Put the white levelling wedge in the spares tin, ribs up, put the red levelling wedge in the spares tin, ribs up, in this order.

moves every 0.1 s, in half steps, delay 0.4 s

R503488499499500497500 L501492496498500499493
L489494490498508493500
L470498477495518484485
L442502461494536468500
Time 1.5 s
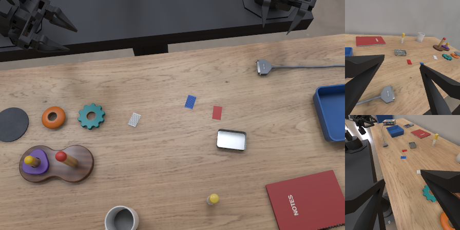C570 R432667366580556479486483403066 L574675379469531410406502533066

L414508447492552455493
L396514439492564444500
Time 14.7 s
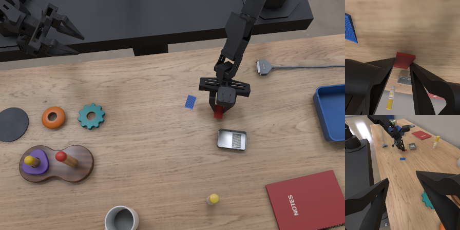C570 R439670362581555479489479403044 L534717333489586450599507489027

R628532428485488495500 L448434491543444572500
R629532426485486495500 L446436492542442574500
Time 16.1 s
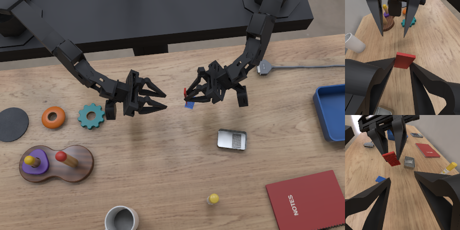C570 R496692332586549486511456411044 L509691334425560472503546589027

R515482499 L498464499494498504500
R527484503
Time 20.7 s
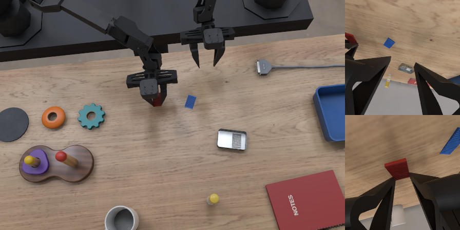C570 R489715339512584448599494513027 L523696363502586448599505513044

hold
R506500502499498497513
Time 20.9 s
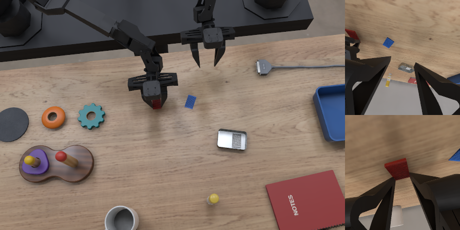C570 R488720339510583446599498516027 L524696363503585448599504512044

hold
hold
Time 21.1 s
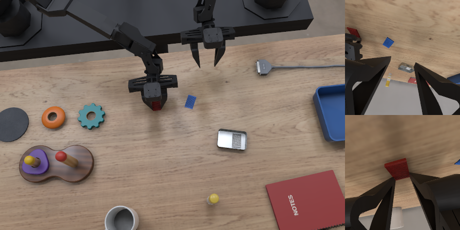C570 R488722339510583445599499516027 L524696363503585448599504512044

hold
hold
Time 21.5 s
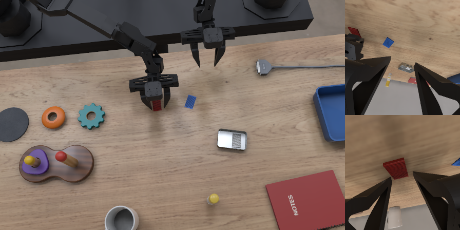C570 R489722339511582444598498517040 L524696363503585448599504512044

R503450497499502496500
R496424501498502493500
R480402502
R458386505497502490500 L484486490
R430388508 L462494476
R404400514497500490509 L430502459
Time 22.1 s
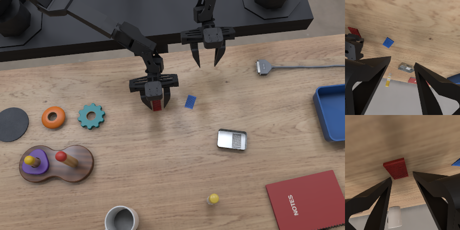C570 R489722339511582444598499517039 L524696363503585448599504512044

R385410520 L402512445499500504500
R377416525496500492518 L384516437
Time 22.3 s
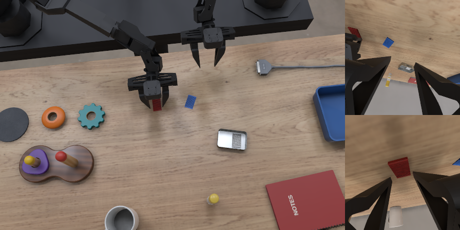C570 R487719340510583445599500517040 L524696363503585448599504512044

R374420529 L373520431
R374424529496498492508 L368520429
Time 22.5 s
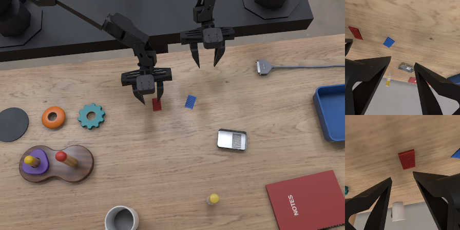C570 R482713341510583445599499516040 L523696362502585448599505513044

R374428529 L367520433
R382432523 L378524441
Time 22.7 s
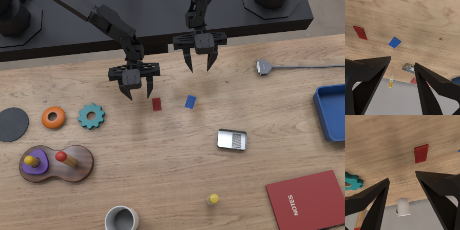C570 R473709343510583445599499516049 L516698358502585448599505513044

R396438519498500495500 L398530452
R424450512 L428536465
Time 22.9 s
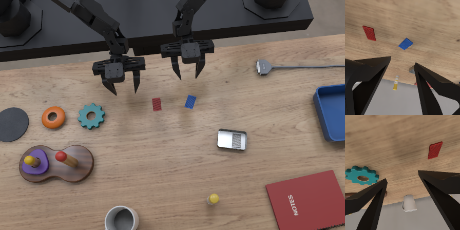C570 R463704346510583445599499516058 L507701353502585448599505513044

R458462507 L458540479497502501500
L481530487
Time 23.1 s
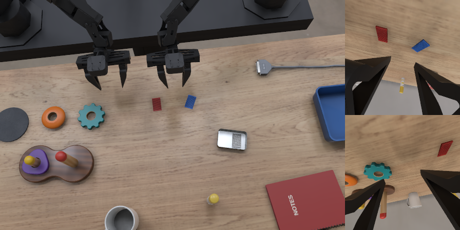C570 R452700348511583445599498517066 L497704347502585448599505513044

L490510492496502501500
hold
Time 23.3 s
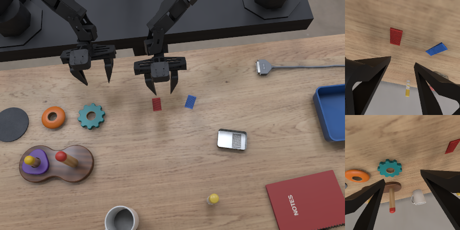C570 R443697350511583445599498517066 L488707344502585448599505513044

hold
R503478499
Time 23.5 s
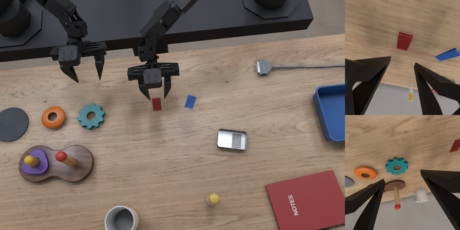C570 R438695351510583445599498516066 L485712342503586449599504512044

L491494497
L492508499496498505500
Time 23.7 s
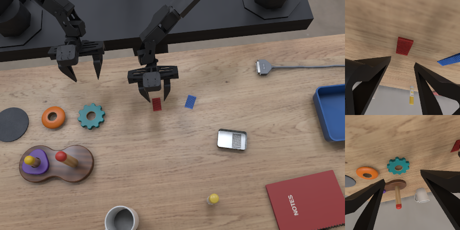C570 R437695351510583446599498516066 L484715342503586449599504512044

L492524504496496505500
L494536504
L494536504499498504500
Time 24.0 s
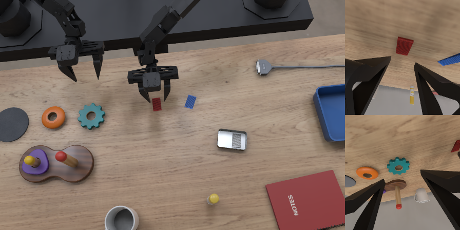C570 R437695351510583446599498516066 L484715342503585448599503512044

L496526501
L496514499
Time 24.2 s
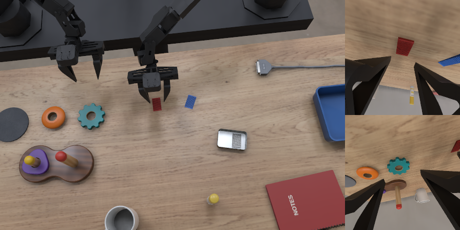C570 R437695351510583446599499516066 L484716341503585448599504512044

hold
L496504499499500502460
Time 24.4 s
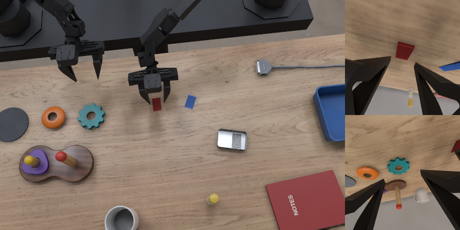C570 R437695351510583446599499516066 L484720342503585448599505514044

L496504499499500502460
L496504499499500502467
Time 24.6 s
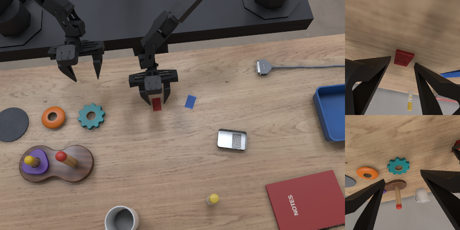C570 R437695351510583446599499516066 L484723342503585448599506515044

hold
hold
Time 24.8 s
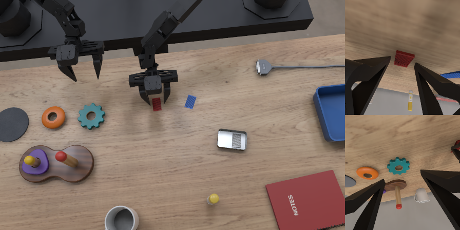C570 R437695351510583446599499516066 L484723342503585447599505514045

hold
hold
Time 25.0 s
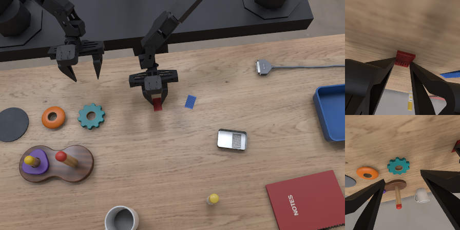C570 R437695351510583446599499516066 L484723342503585447599505514027

hold
L493468496498498506500
L492434493497498509500
L506416487497500509500
L526404479497502509500
L559406463496504511500
L588420448496506511500
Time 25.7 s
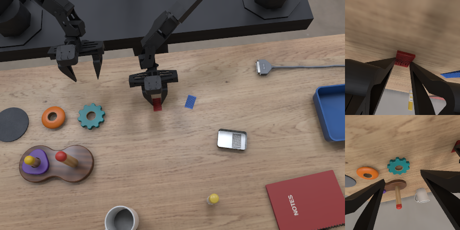C570 R437695351510583446599499516066 L484723342503585447599505514027

L607432433494508513500
L617438424491508514500
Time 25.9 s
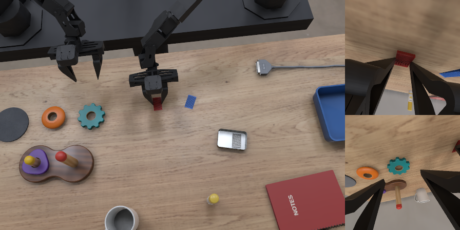C570 R437695351510583446599499516066 L484721342503585448599505514027

L618438422491510514500
L616436421491510514500
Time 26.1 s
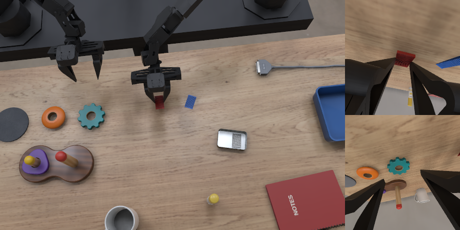C570 R437695351510583446599499516066 L487716341501586448599506512027

L615434423489510513500
L616436426488510515500
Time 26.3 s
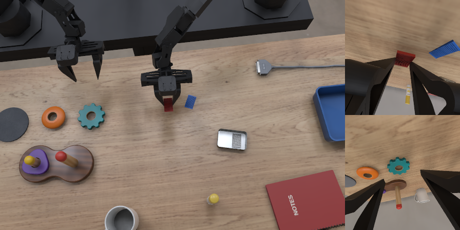C570 R437695351510583446599499516066 L496713337499586448599507510027

L616436426489508513500
L613440429489508513500
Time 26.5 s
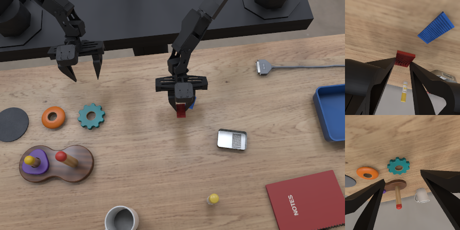C570 R437695351510583446599498516066 L506711331495585448599509507027

L594466437492506512500
L567494451494506511500
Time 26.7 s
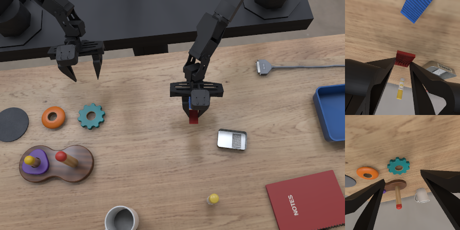C570 R437695351510583446599498516066 L516709325492585447599511503027

L536510468495504509500
L514522484497504508500
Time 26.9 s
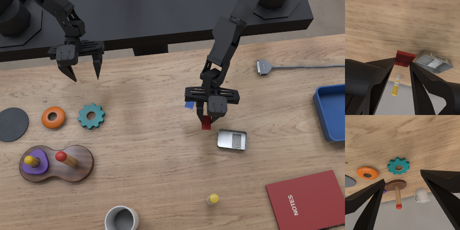C570 R437695351510583446599498516066 L526707320488584447599513498027

L501514492
hold
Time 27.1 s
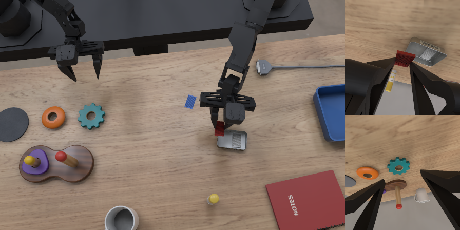C570 R437695351510583446599498516066 L535706314485583446599515495027

hold
hold
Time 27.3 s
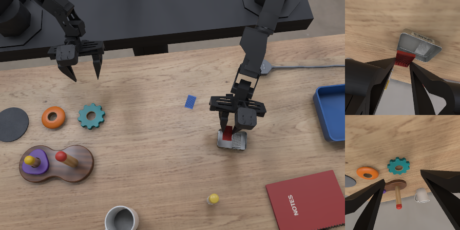C570 R437695351510583446599498516066 L540707312483582446598517494027

L501502498496500499500
L500510500496502499500
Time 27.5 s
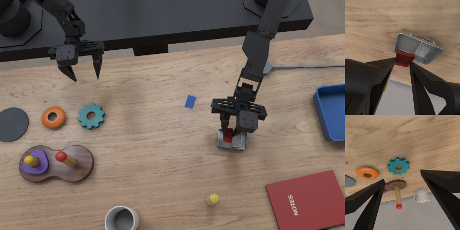C570 R437695351510583446599498516066 L540709311481582446598518492027

L498522499494502498500
L496528499494504498500
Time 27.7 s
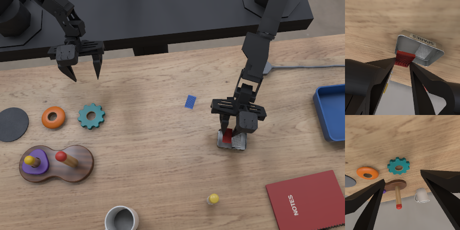C570 R437695351510583446599498516066 L540710311480582446598519493027

L494532498
L496530499
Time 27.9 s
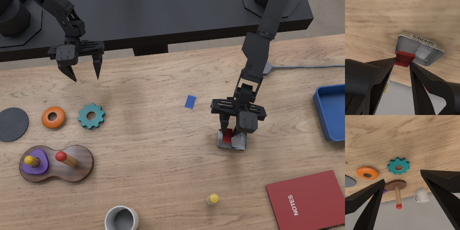C570 R437695351510583446599498516066 L540710311481582446598518493027

L497524497
L499518497
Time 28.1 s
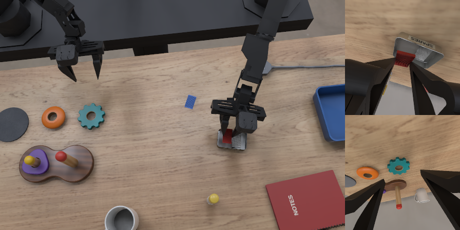C570 R437695351510583446599498516066 L540712311481582446598518492027

L499512496
L499506496498500499510
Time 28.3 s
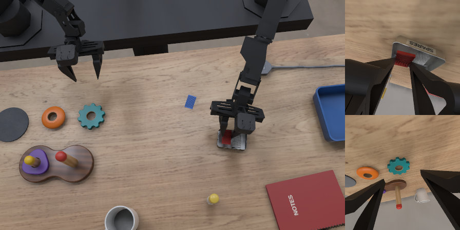C570 R437695351510583446599498516066 L540715311481581445598517492027

L499500496498500499505
hold
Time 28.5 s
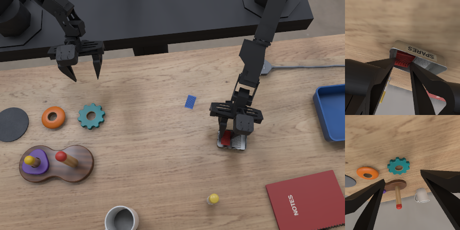C570 R437695351510583446599498516066 L540718311481581445598517491027

hold
hold
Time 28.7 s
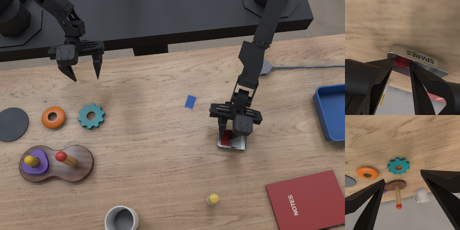C570 R437695351510583446599498516066 L540720311481581445598517491027

hold
L494458487495500502500
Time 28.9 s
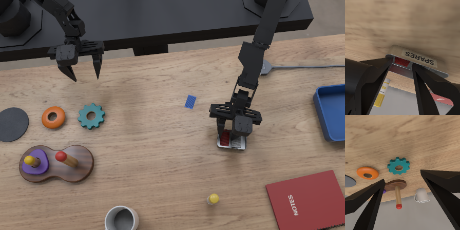C570 R437695351510583446599498516066 L540721311481581445598516491032

L493424483492500506500
L499402491
L509382503492498504500
L529374525
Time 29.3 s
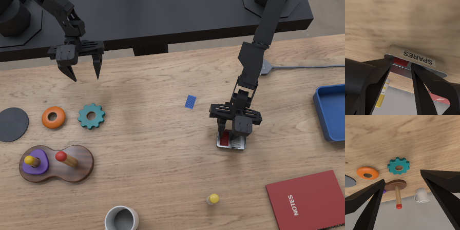C570 R437695351510583446599498516066 L540721311481581445598516491032

L548382546493498502534
L553396554
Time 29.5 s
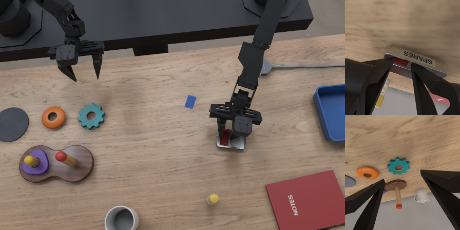C570 R437695351510583446599498516066 L540720312481582446598516491032

L548414550
L530438536495498502500
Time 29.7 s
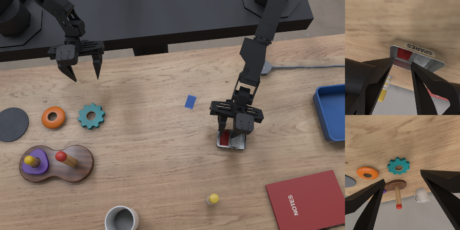C570 R437695351510583446599498516066 L540714312481581445598517490032

L514456520
hold
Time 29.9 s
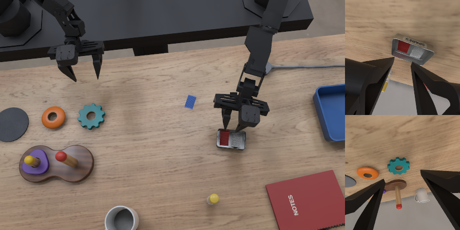C570 R437695351510583446599498516066 L543707315481582445598517491040

hold
hold
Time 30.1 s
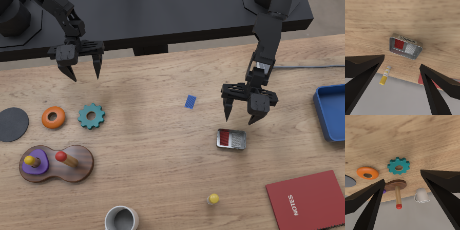C570 R437695351510583446599498516066 L548701320481581445598516491066

hold
hold
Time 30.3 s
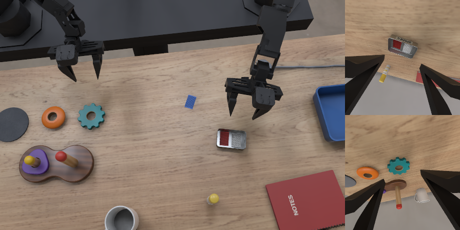C570 R437695351510583446599498516066 L549699322481581445598517491066

hold
hold
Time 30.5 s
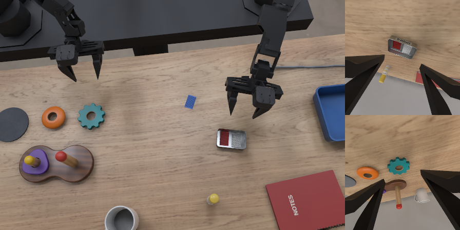C570 R437695351510583446599498516066 L550700323481582445598517491066

hold
hold
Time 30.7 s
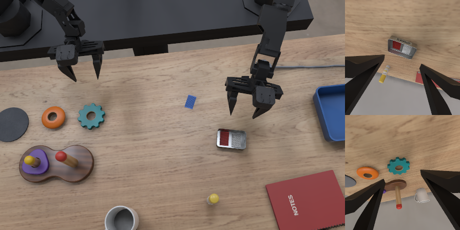C570 R437695351510583446599498516066 L550700323481582445598517491066

hold
hold
